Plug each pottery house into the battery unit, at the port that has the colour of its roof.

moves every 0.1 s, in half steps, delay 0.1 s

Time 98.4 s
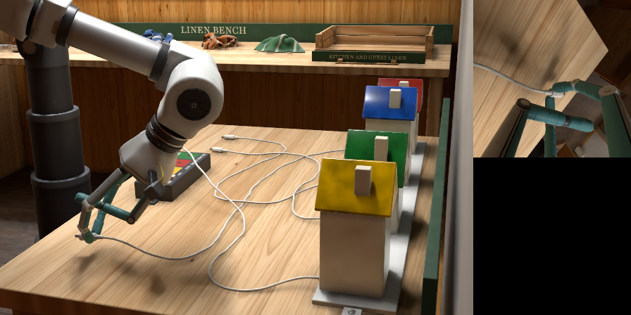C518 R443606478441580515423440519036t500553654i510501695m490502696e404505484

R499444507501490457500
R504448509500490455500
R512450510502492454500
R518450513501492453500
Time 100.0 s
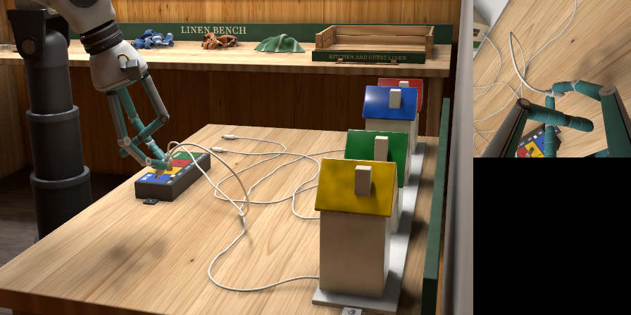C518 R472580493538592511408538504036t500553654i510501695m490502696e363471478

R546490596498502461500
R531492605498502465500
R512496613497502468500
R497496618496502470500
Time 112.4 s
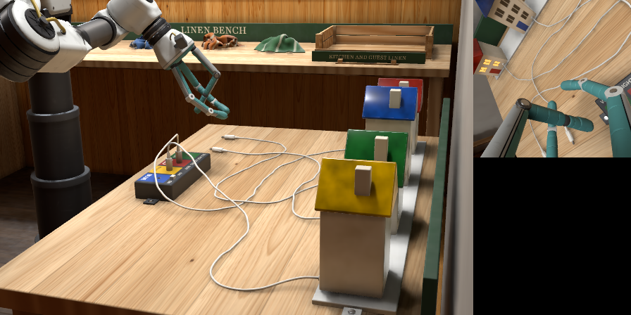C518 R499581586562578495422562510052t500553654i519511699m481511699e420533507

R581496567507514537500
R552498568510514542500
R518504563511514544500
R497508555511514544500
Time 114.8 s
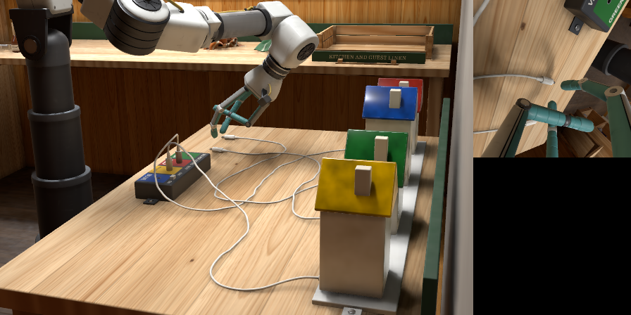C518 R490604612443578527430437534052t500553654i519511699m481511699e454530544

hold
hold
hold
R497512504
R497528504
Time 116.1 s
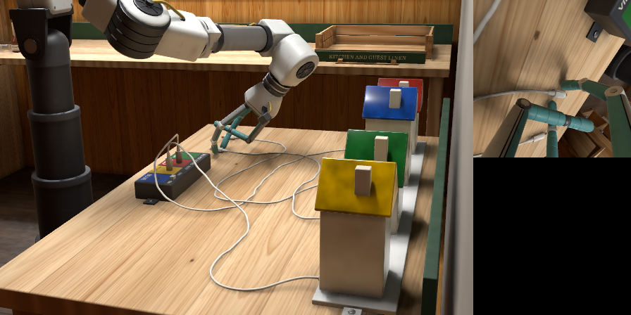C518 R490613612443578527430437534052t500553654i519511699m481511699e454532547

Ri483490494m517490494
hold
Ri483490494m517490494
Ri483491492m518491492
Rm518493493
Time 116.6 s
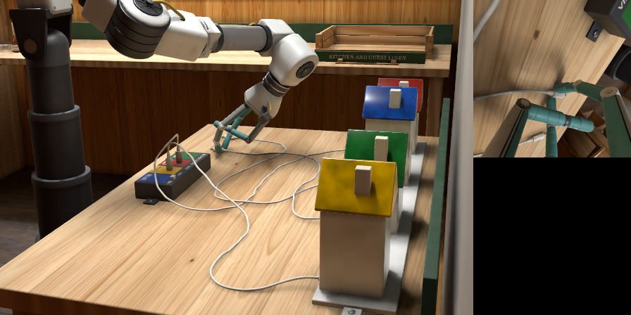C518 R490613612443578527430437534038t500553654i511505697m489504697e454532547

Ri483493493
Ri483496494m517496494
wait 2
R498492501
R498480501
R498466501
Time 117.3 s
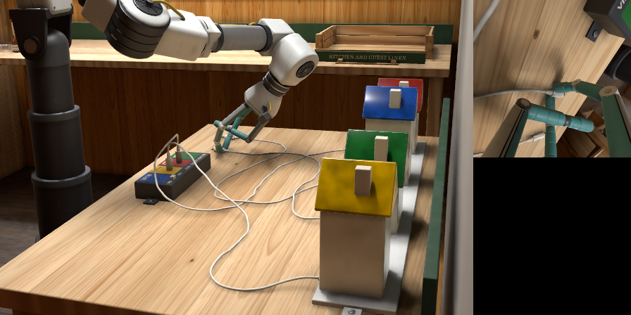C518 R490613612443578527430437534036t500553654i510503696m490502696e454532547

R499456503
R499464503
hold
hold
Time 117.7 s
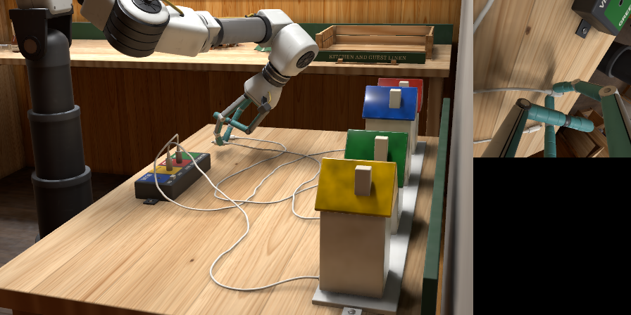C518 R490607611443578527430437534036t500553654i510502696m490501696e454530544

hold
hold
R499482503497500486500
R501466502496500470500
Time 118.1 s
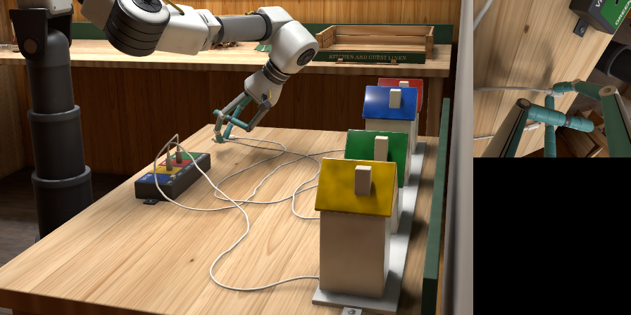C518 R490606612444578527429438534036t500553654i510502696m490501696e454530544

R504454498495500458500
R505454497495502455500
R511458499495502453500
R517460498495502453500
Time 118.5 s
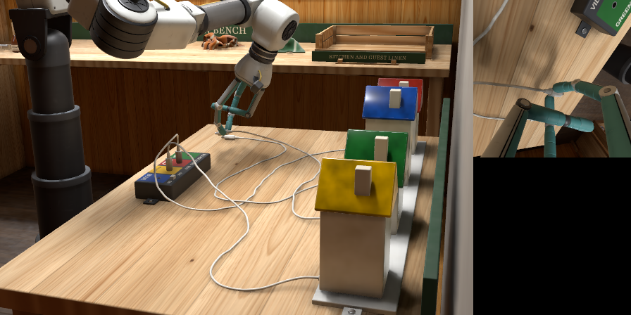C518 R493599611466591525416459536036t500553654i510502696m490501696e449529532

R522460495492502453500
R528458493492504453500
R530460489490504454500
R532460488490504454500
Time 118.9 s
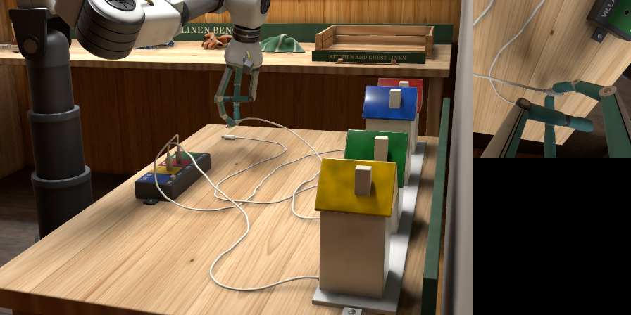C518 R499594609490597521410482539036t500553654i510502696m490501696e446528526

R532462484490504454500
R533460481488504454500
R528464475488504454500
R523466470486502454500
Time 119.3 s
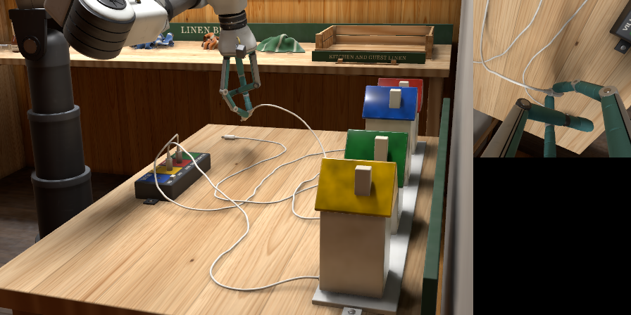C518 R506588606517597515409509541036t500553654i510502696m490501696e443528521

R512472465484502454500
R500474460482502455500
R478478455480502456500
R453484452477500458500
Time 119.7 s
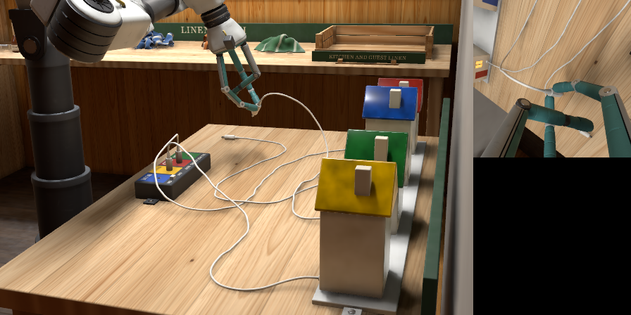C518 R510582597545589505417539540036t500553654i510502696m490501696e435528514

R421492450475498459500
R396496449475496463500
R377502452475494468500
R370510456476492474500
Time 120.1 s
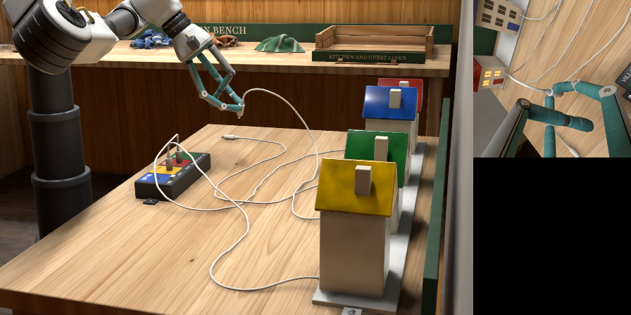C518 R496581588563577494427561531036t500553654i510502696m490501696e422532507

R371524462476492479500
R380538466475490481500
R403552477476490483500
R433560487479488486500
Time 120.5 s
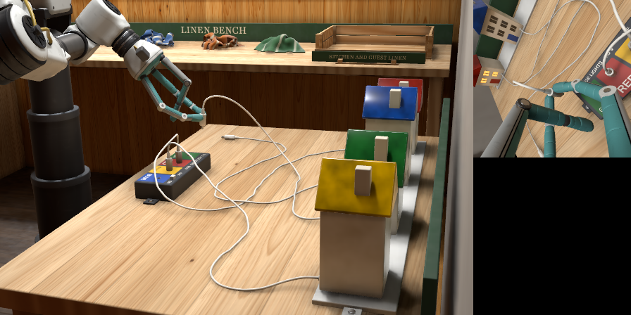C518 R478585581571569488433572519036t500553654i510502696m490501696e410534503

R463560498486490489500e474506497
R485552501e490502498
R495534503
hold
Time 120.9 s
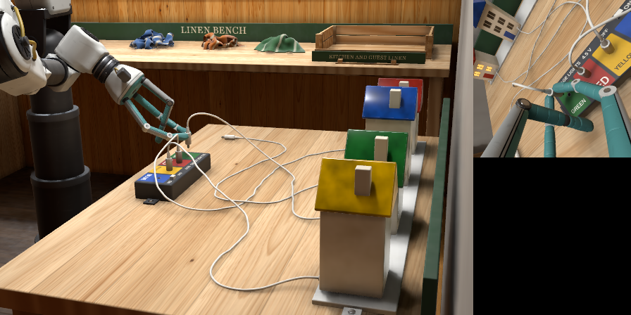C518 R471595580576564487437577510036t500553654i510502696m490501696e404536503

hold
hold
hold
R499506503499500498500
R497512504498500496500
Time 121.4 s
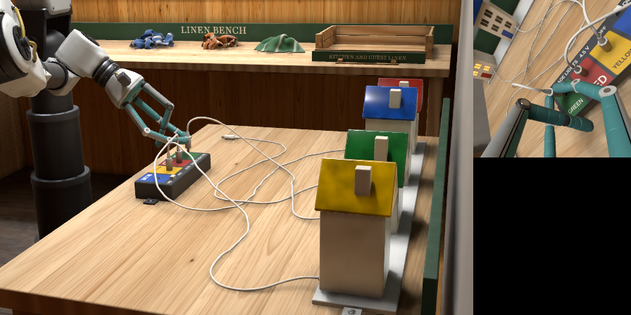C518 R471596580576564487437577510036t500553654i510502696m490501696e404536503

R497518504
R497518504
R496516502
R496516502
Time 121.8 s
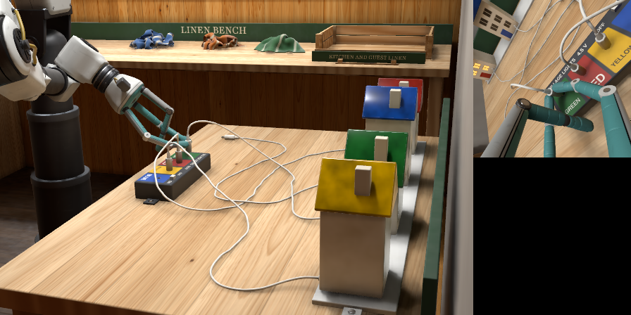C518 R471598580577563486438578510036t500553654i511500695m490500695e403537504

R494518501
R496520502
R496518502
R498512501
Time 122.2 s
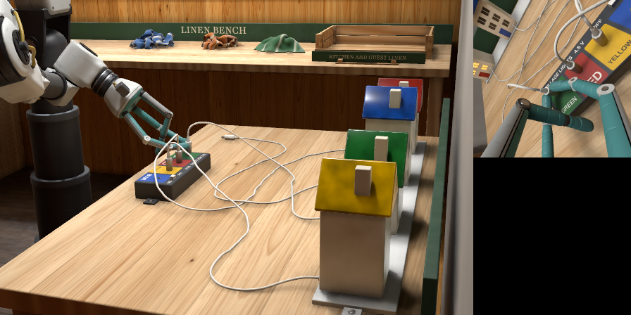C518 R471600580577562486439578510037t500553654i510495694m490496694e403537504

R498502501
R500494500
hold
hold
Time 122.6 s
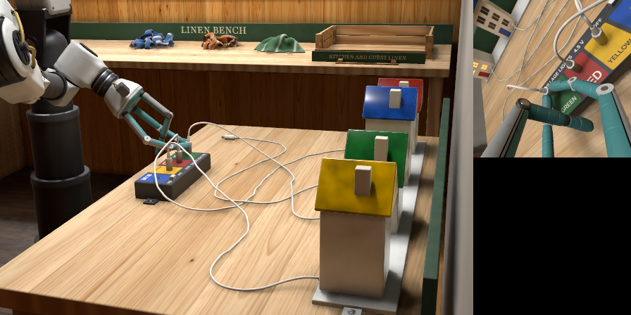C518 R471600580577562486438578510036t500553654i510496695m490497695e403538504

hold
hold
Ri508505499m492505499
Ri507504498m493504498
Ri507504498m493504498
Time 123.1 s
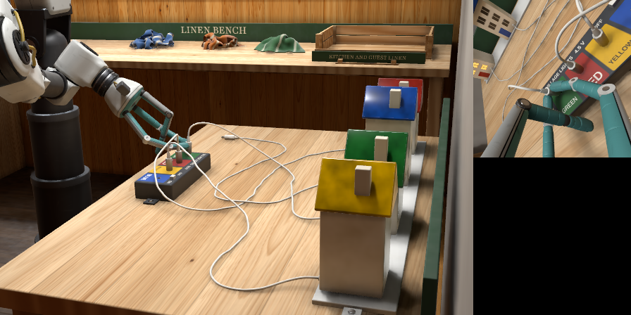C518 R471600580577563486438578510038t500553654i512499694m488500694e403537504

R498498501i508506501m492506501
Ri502506504m498506504
Ri496504504m503504504
Ri494502503m505502503
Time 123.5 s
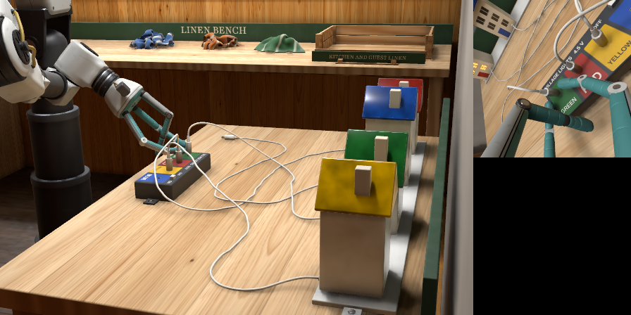C518 R471600580577563486438578510050t500553654i520506696m480507696e403537504

Ri497502503m503501503
hold
Rm500501501
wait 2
R502488504
R506478504
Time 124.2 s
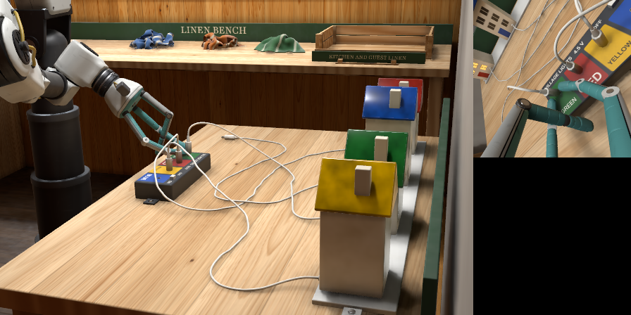C518 R471600580577563486438578510046t500553654i516508699m485509699e403537504

R509468504
R509468504
R506476504
hold
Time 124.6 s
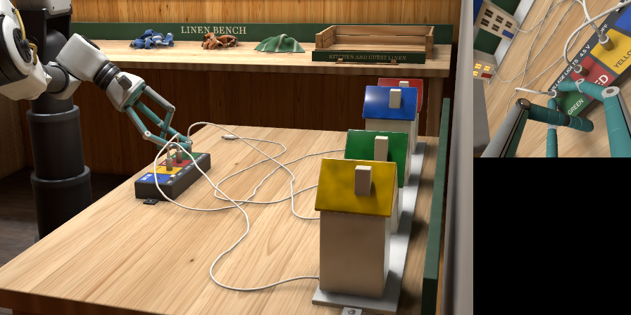C518 R472596580577563486438578510046t500553654i516508699m485509699e404537503

hold
hold
Ri495498500m503498501
Ri494497499m506496499
Ri493497498m507496498
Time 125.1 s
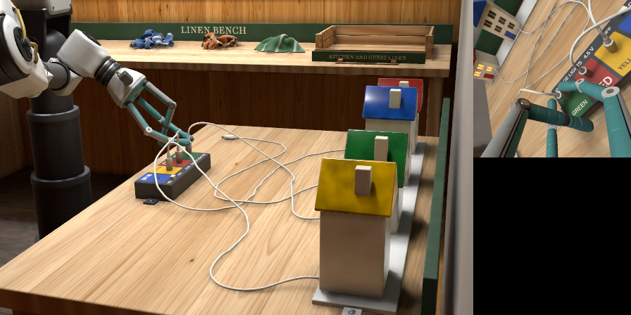C518 R473595580577563486438578510044t500553654i513507699m486508700e404537503

Ri493496498m508496497
Ri494497499m507497499
Rm506497499
Ri493497498m507497498
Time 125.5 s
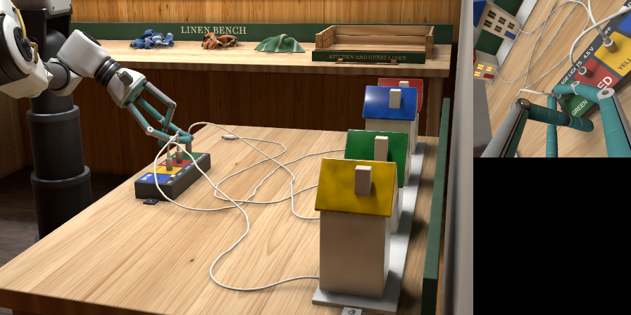C518 R473595580577563486438578510035t500553654i508504698m492504698e404537503

Ri491497497m509497497
Ri491498497
Ri491499497m509498497
Ri490499497m510499497
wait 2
R497504504
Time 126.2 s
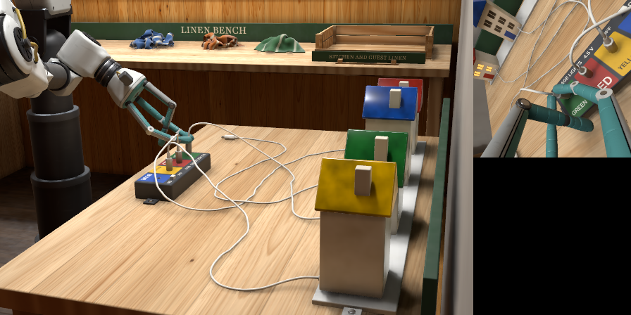C518 R473595580577563486438578510034t500553654i508504698m493504698e404537503

R496510504
R495514503
R494516501
R493518499i491503498m508501498
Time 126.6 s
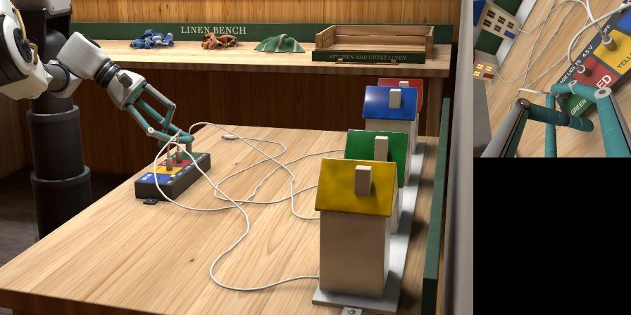C518 R472596580577562486438578510032t500553654i507499697m493500698e404537504

R491518500i492505499m507504499
R490520498i494507500m507506499
R490520498i497509502
R492520497i501507502m506508500
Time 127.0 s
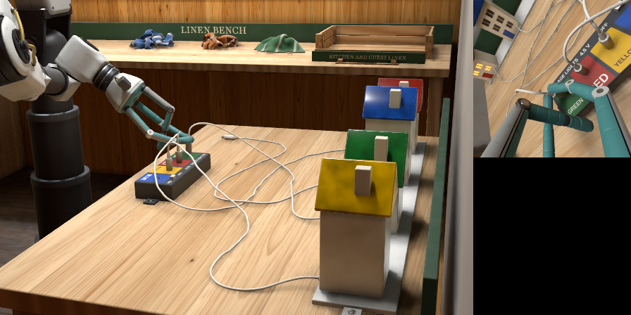C518 R472598580577562486439579510034t500553654i506495696m491497698e403537504

Ri502508503m501506501
hold
hold
hold
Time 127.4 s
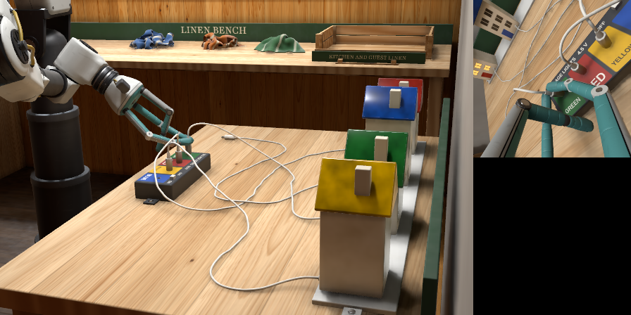C518 R471599580577562486439579510036t500553654i507493696m491494697e403537504

R494512496
R492514493
R490518494
R491520496
hold
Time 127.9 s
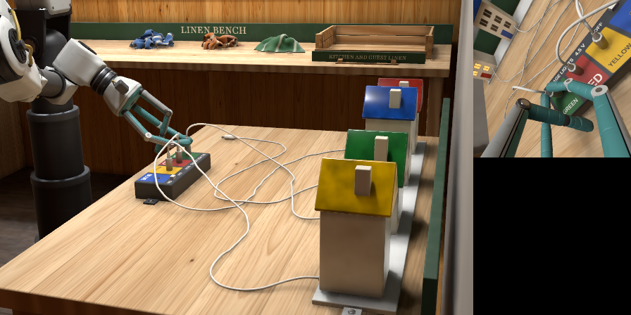C518 R471599579577562486439579510037t500553654i507493696m491493696e402537503

R496514500i500508502m500511503
Ri499506502
Rm499508503
Ri500507502m498509503
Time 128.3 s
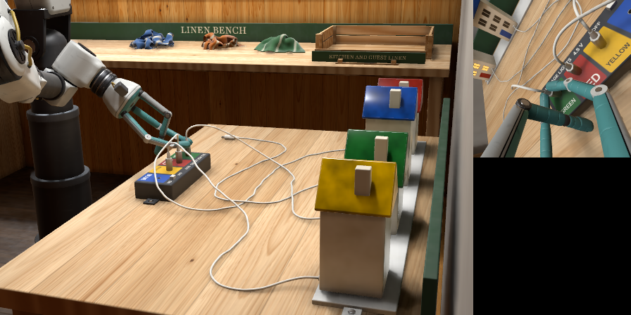C518 R470600579578562486439579510038t500553654i507492696m491492696e402537503

hold
R498504501
R503496501e506492495
R505488502e509490496
R508480503
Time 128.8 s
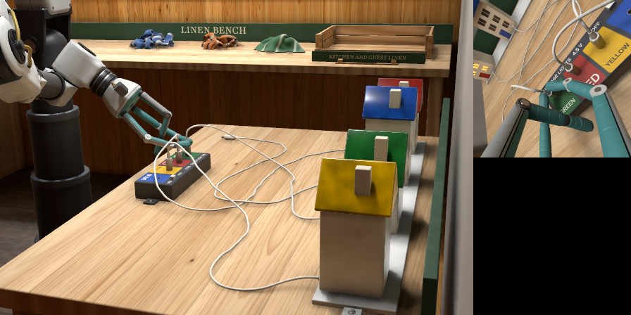C518 R471599579577562486439578510037t500553654i507493697m490493697e402537503

R506482504i499503500m501506501
R506486504i496500499m502502500
Ri500502501m499502501
Ri501504501m499502501
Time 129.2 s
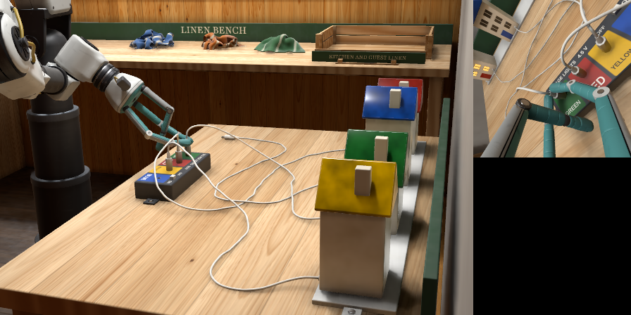C518 R472597579577563486438578510034t500553654i507498698m490500698e403536503

hold
Ri500503500
Ri503505500m499506500
hold
Ri502505500m498505500
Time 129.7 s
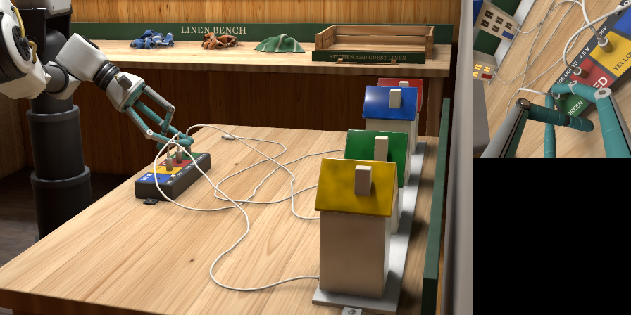C518 R472597579577563486438578510037t500553654i509503699m489504699e404536503

Ri504504500m498504499
Ri504504501m498504499
Ri505504501m497504500
Ri506503501m494503501
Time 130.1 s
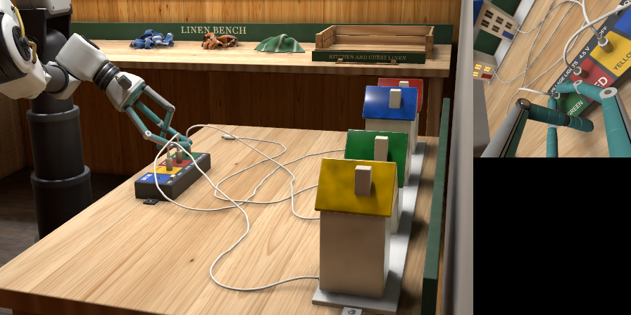C518 R472597579577563486438578510043t500553654i513508699m487508698e404536503

Ri505503500
hold
Ri502501500
hold
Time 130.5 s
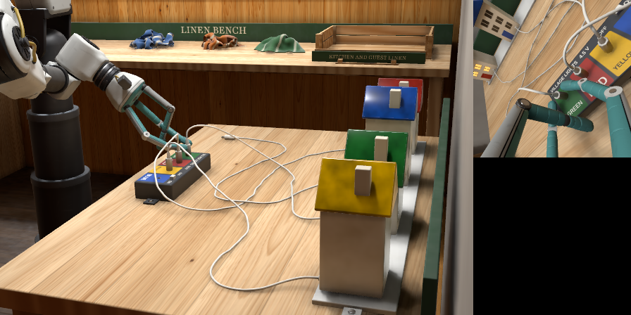C518 R472597579577563486438578510052t500553654i519511699m481511699e404536503

hold
R470472515508500503500
R448446531515498508500
R467428550523498511500
R514426560525496514500
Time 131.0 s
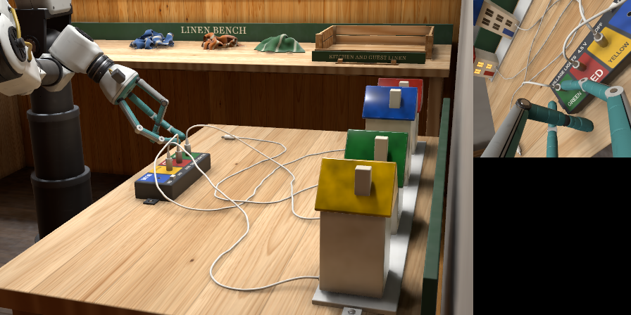C518 R467592582575565490436576513052t500553654i519511699m481511699e402536502

R571440561523496515500
R603454553520494517500e580476507
R617466546518494518500e588466505
R622474542516492519500
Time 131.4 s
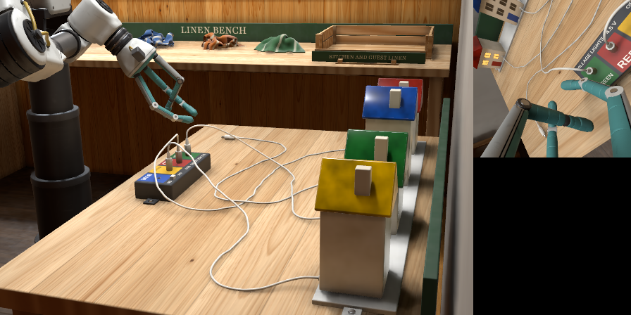C518 R478583592569572501429567521052t500553654i519511699m481511699e409535504

R624480543516492523500
R624484545513492527500
R613486555514490533500
R598490565513490538500
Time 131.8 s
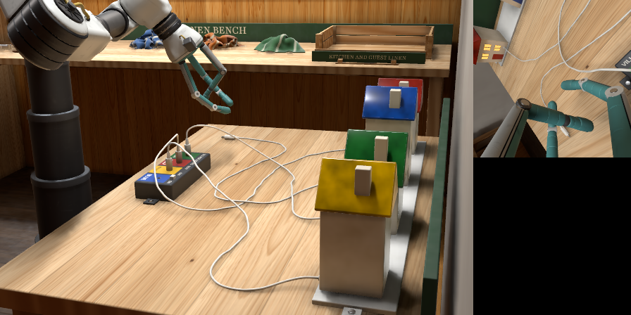C518 R501581601556582511418553523052t500553654i519511699m481511699e430527508

R570494572510490542500
R547498575506492544500
R521502577505492545500
R505506576503492546500
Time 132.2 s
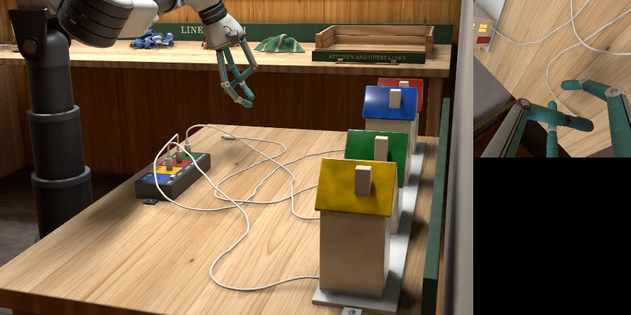C518 R509581614534593518407530521052t500553654i519511699m481511699e446521519

R492510573500492545500
R487514572500494545500
R483516569498496546500
R481522565497496547500
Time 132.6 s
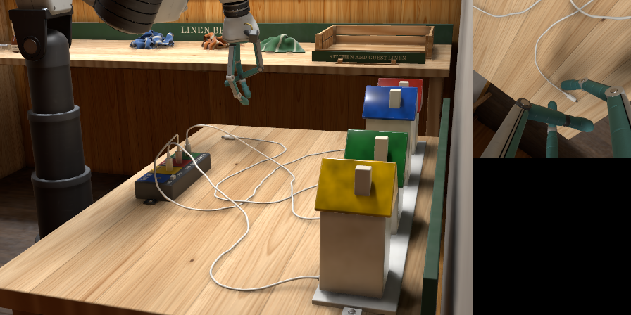C518 R507584624511598519402507518052t500553654i519511699m481511699e455519528

R480526559497496547500
R482530554497498547500
R482536545496498545500
R483540538496498545500
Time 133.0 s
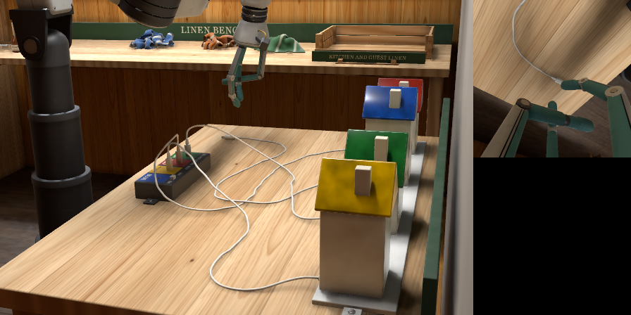C518 R502589634480597517404477516052t500553654i519511699m481511699e464518547

R486544530496500545500
R489544523496500545500
R493542517496502542500
R496538513496500538500
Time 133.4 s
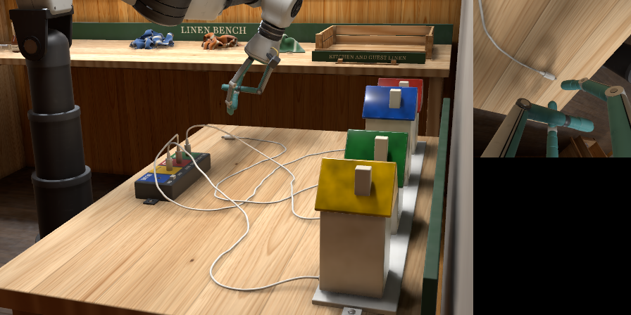C518 R498596638455588514413453516052t500553654i519511699m481511699e466519563

R497532508496502531500
R498528505496500522500
R498534501497500513500
R498538501
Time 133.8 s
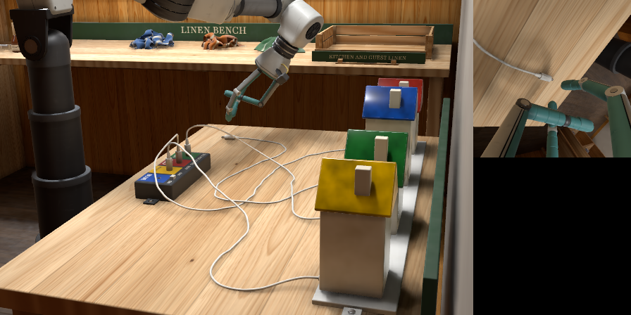C518 R497601639442580513422440518052t500553654i519511699m481511699e467518578

R497532499
hold
hold
hold
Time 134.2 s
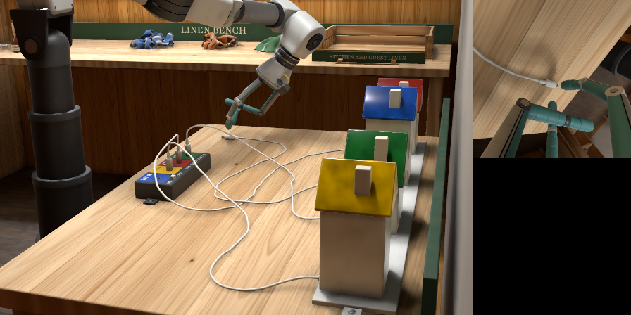C518 R497606639441580513422440517052t500553654i519511699m481511699e466519581

hold
R500514500500502500500
R499528498500504500500
R497536499
R497532499
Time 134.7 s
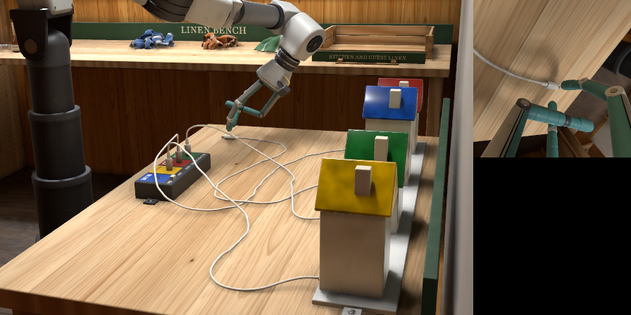C518 R497608639441580514422440518052t500553654i519511699m481511699e466520582

R496524502
R496516502
R496508502
hold
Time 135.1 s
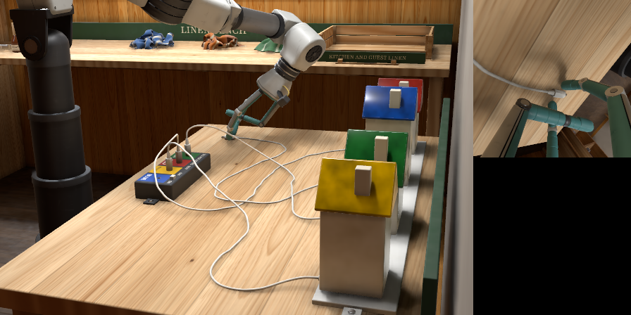C518 R497613639441580514422440519052t500553654i519511699m481511699e465521586

hold
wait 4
R496496500
hold
hold
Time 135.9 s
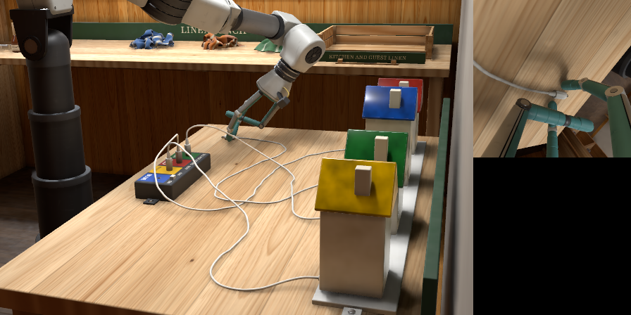C518 R497613639442580514422440519052t500553654i519511699m481511699e465521586

hold
hold
Ri484490495m517490494
Ri483490494
